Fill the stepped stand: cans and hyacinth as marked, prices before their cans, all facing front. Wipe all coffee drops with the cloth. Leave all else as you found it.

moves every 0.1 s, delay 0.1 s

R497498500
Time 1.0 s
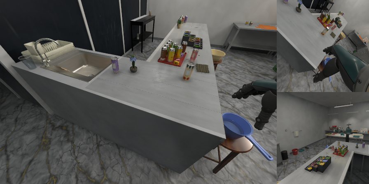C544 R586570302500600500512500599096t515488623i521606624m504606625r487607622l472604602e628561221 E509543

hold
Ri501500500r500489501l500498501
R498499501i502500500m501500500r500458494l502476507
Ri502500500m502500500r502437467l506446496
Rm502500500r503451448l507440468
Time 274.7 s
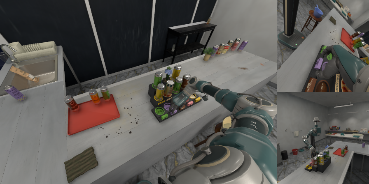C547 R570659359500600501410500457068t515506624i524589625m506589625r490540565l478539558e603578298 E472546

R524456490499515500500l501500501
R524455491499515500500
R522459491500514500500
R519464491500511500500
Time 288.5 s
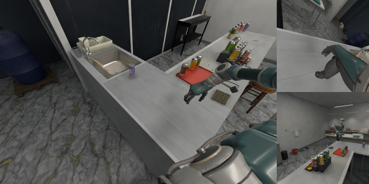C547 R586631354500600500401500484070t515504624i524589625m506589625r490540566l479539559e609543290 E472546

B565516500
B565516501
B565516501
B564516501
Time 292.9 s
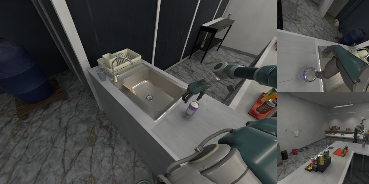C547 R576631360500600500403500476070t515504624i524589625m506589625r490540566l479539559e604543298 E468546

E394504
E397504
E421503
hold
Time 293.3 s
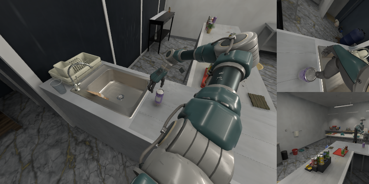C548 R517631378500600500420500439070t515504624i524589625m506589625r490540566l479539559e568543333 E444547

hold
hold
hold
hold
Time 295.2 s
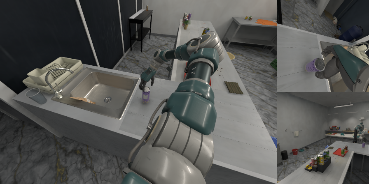C548 R516640385500600500421500438070t515504624i524589625m506589625r490540566l479539559e559551339 E440547

R500525501t500503500i500497500m500497500
R500522499t500509500i500492500m500492500
R500515498t500512500i500488500m500488500
R500508498t500511500i500488500m500501500
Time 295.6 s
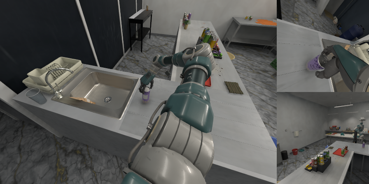C548 R515649386500600499421500438059t515510624i524584625m506584625r490540566l479539559e558559340 E440547

R501504498t499500500i500501500m500501500
Rt500507499i499499499m500498499r500500498l500500499
Rt502515498i499493499m500491499r500500497l500500497
R501499498501499500500t502518497i499490499m500490498r500500497
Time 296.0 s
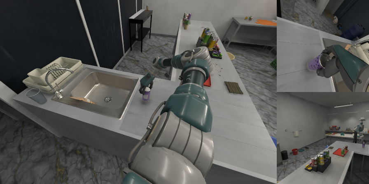C548 R516651386500600500421500438053t515514624i524582625m506583625r490540566l479539559e558560340 E440547

Rt502520496i499486499m500488498r500500497l501501497
Rt501520496m500488498r500500497
Rr500500497l501501498
Rt501521496r500500497l500500498
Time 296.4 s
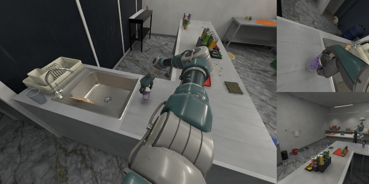C548 R516651386500600500422500438049t515516624i524580625m506580625r490540561l479540555e558560340 E440547

R500493498
R500482498r500501497l500500498
R500473498
R500473497
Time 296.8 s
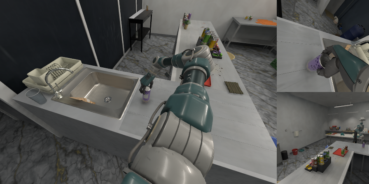C548 R516647386500600500422500438049t514516624i524580625m506580625r490541558l479540552e559555339 E440547

R500479497r500501499l500501499
hold
hold
Rr499501499l500501500
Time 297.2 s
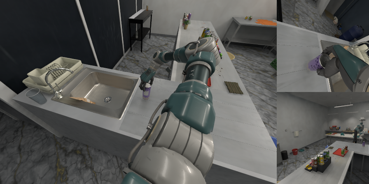C548 R515641386500600501422500438049t514516624i524580625m506580625r490542557l478541551e559551339 E440547

hold
B499500500
B497500500
B494499500
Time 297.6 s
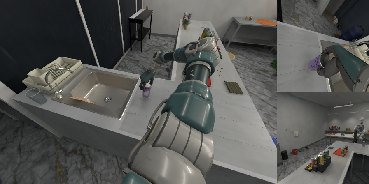C548 R515641386500600500422500438049t514516624i524580625m506580625r490542556l478542551e559551339 E440547

B490498500
B486497500
B483497500
B480496500
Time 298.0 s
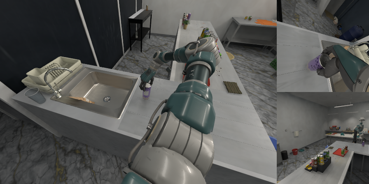C548 R516641386500600500422500438049t514516624i524580625m506580625r489542556l478542551e561551338 E440547

B477496500
B473495500
B470495500
B467494500
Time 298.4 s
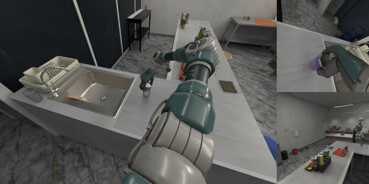C548 R516641386500600500422500438049t514516624i524580625m506580625r489542556l478542551e560551339 E440547

B465493500
B462492500
B459492500
B455492500
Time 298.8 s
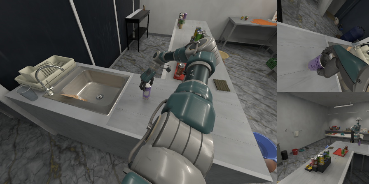C548 R516641386500600500422500438049t514516624i524580625m506580625r489542556l478542551e562551338 E440547

B453492501
B450491501
B448490500
B445490500
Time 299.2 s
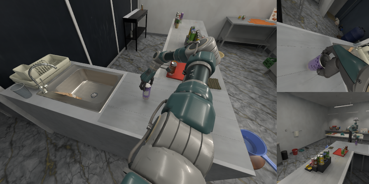C548 R516641386500600500422500438049t514516624i524580625m506580625r489542556l478542551e562551338 E440547

B444490500
B442489500
B440488500
B437488501
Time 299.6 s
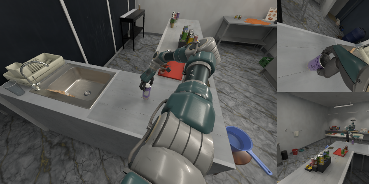C548 R516641386500600500422500438049t514516624i524580625m506580625r489542556l478542551e562551338 E440547

B436488501
B434488500
B433488500
B432488500
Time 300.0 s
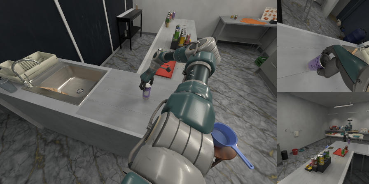C548 R516641386500600500422500438049t514516624i524580625m506580625r489542556l478542551e563551338 E440547

B431487500
B430487500
B429487501
B429487501
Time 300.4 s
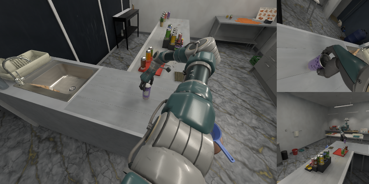C548 R516641386500600500422500438049t514516624i524580625m506580625r489542556l478542551e563551338 E440547

B429486500
B429486500
B428487500
B428487501
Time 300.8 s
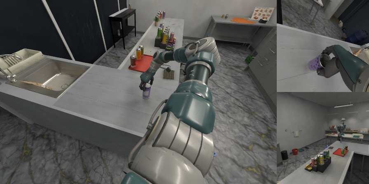C548 R515641386500600500422500438049t514516624i524580625m506580625r489542556l478542551e563551338 E440547

B428487501
B429487500
B430487500
B431487500
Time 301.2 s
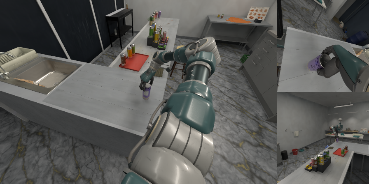C548 R515641386500600500422500438049t514516624i524580625m506580625r489542556l478542551e563551338 E440547

B431487501
B432487500
B433488500
B435488500
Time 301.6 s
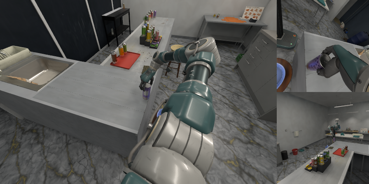C548 R515641386500600500422500438049t514516624i524580625m506580625r489542556l478542551e562551338 E440547

B437488501
B438488501
B440489500
B442490500
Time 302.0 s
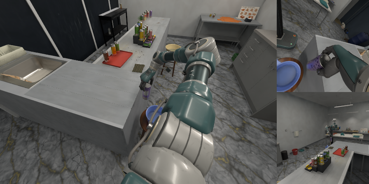C548 R515641386500600500422500438049t514516624i524580625m506580625r489542556l478542551e559551339 E440547

B444490500
B446490501
B449490500
B452491500
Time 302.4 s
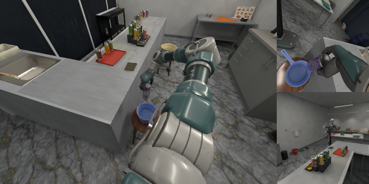C548 R515641386500600500422500438049t514516624i524580625m506580625r489542556l478542551e559551339 E440547

B454491500
B456492501
B459492500
B462493500
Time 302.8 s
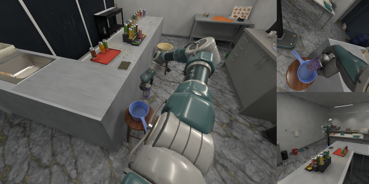C548 R515641386500600500422500438049t514516624i524580625m506580625r489542556l478542551e559551339 E440547

B465494500
B468494501
B471495500
B475495500
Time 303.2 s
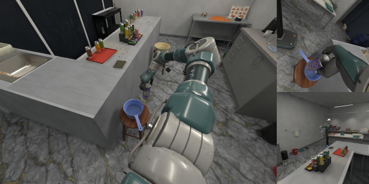C548 R515641386500600500422500438049t514516624i524580625m506580625r489542556l478542551e560551339 E440547

B478496500
B481496500
B484497500
B488498500
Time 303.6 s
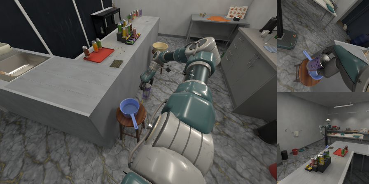C548 R515641386500600500422500438049t514516624i524580625m506580625r489542556l478542551e560551339 E440547

B491499500
B495499500
hold
B499498500
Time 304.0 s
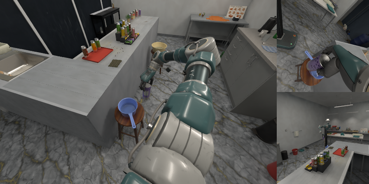C548 R515641386500600500422500438049t514516624i524580625m506580625r489542556l478542551e559551339 E440547

B499495500
B498491500
B498488499
B497485499
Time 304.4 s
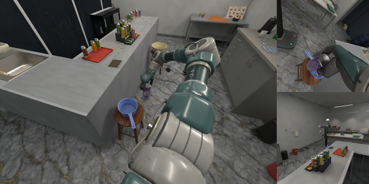C548 R516641386500600500422500438049t514516624i524580625m506580625r489542556l478542551e560552340 E440547

B496481499
B495478499
B494475499
B494473499
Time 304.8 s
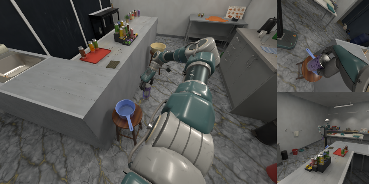C548 R516641386500600500422500438049t514516624i524580625m506580625r489542556l478542551e560552340 E440547

B494470499
B494467498
B493464498
B492462498
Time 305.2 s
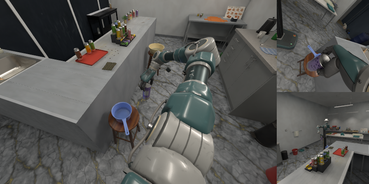C548 R516641386500600500422500438049t514516624i524580625m506580625r489542556l478542551e561552341 E440547

B491461498
B491459498
B491457498
B491455498
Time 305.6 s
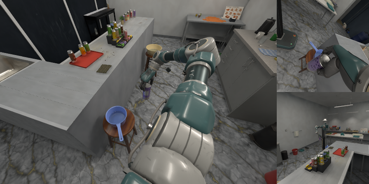C548 R516641386500600500422500438049t514516624i524580625m506580625r489542556l478542551e561551341 E440547

B491455498
B491454498
B490453498
B490452498
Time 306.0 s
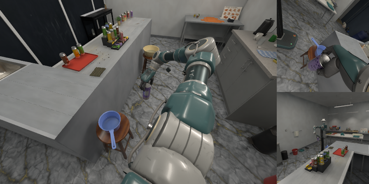C548 R515641386500600500422500438049t514516624i524580625m506580625r489542556l478542551e561551341 E440547

B490452497
B490452497
B490453497
B490454498
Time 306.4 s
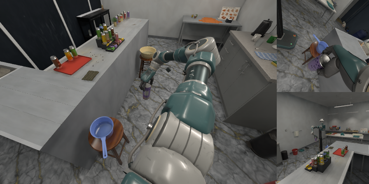C548 R516641386500600500422500438049t514516624i524580625m506580625r489542556l478542551e561551341 E440547

B490454498
B491455498
B491456498
B492458498
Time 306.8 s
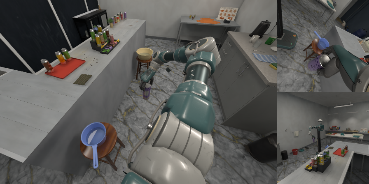C548 R515641386500600500422500438049t514516624i524580625m506580625r489542556l478542551e559551339 E440547

B492460498
B492462498
B492464498
B493466499
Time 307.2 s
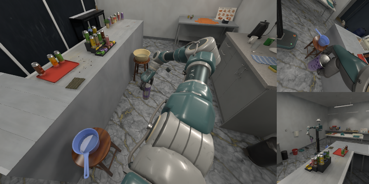C548 R515641386500600500422500438049t514516624i524580625m506580625r489542556l478542551e560551340 E440547

B494469499
B494472499
B494475499
B495478499
